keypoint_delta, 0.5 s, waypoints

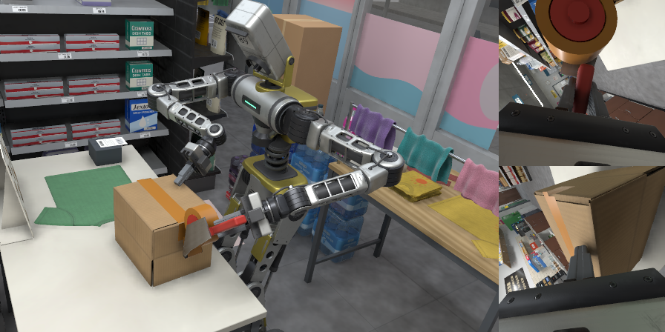R -140 739 1266, -49 56 -67, 45 82 35, 0. L 6 683 955, -91 36 -22, 42 73 -54, 22. Base. Camera 956, 5 46 89, 99 -12 0

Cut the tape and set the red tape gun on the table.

R500504499501501501502501501 L489491513493487509511519487 B500500500
